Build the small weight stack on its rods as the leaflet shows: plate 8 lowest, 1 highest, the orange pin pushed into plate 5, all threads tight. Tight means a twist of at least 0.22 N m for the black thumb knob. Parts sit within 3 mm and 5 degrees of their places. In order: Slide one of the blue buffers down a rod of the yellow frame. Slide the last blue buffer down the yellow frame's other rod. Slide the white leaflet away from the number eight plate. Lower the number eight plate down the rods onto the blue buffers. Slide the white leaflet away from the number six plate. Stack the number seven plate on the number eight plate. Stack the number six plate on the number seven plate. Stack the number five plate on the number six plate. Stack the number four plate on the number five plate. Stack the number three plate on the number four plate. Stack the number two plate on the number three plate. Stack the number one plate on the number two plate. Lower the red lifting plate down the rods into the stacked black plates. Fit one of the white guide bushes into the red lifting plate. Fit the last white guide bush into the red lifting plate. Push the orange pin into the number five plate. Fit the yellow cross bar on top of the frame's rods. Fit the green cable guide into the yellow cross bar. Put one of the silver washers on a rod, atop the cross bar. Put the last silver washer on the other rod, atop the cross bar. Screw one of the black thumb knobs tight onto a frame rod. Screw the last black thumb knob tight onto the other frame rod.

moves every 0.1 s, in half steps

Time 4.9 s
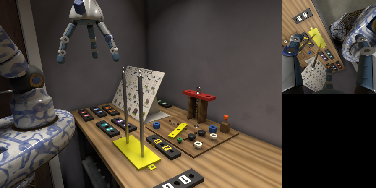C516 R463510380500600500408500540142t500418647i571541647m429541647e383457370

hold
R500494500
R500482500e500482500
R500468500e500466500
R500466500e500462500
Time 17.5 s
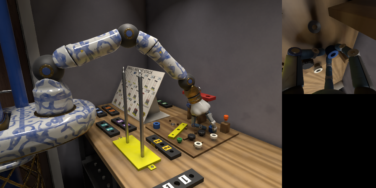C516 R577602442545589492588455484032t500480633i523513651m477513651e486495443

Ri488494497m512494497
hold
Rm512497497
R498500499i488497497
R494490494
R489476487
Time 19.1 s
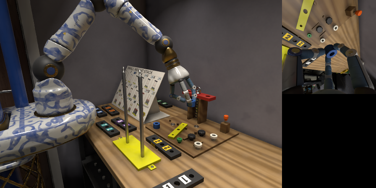C516 R545559424537589474572455448029t500480633i522509651m478509651e454457447

R422410467499536502500
R423410465499536502500e424456479
R421408464498538503500
R420410466498538503500
R415414474499540502500
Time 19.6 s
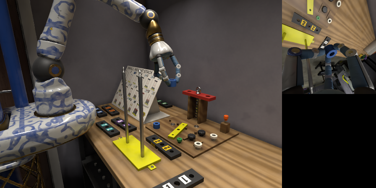C516 R523535414527589464552455427029t500480633i522509651m478509651e433445441

R410420483499542502500
R400428495498544503500
R396440509498544503500
R394454524498542503500
R396468533498540503500
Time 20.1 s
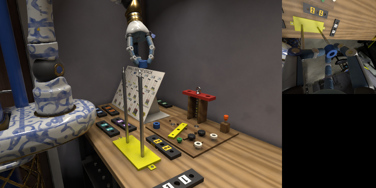C516 R496517414512589457522455413029t500480633i522509651m478509651e415440416

R414480534498534503500
R430490535501526503500
R454496526501518503500
R471498517501512503500
hold
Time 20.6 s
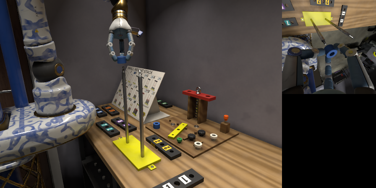C516 R480515421503589455504455411029t500480633i522509651m478509651e411441408

R496498502499502502500
R500498500499502502500
hold
R500502500
R503510502
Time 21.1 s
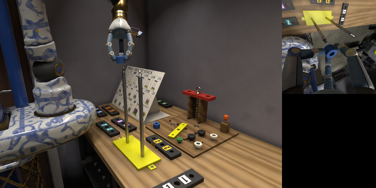C516 R480515422501589455503455411029t500480633i522509651m478509651e411441409

R509518505
R509528505
R505534503
R502530501
R499520502
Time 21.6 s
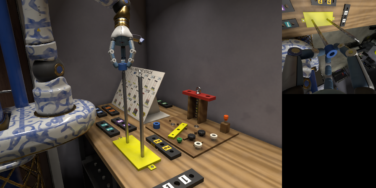C516 R481522423501589454503454411029t500480633i522509651m478509651e413440414

R501512503
R501508503
R500506500
R498506499
R498506496
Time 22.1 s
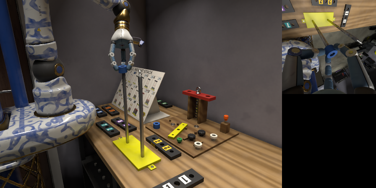C516 R481524423501589454503454411029t500480633i522510651m478509651e413440415

R498506496
R501504498
R502506501
R502506501
R500506500
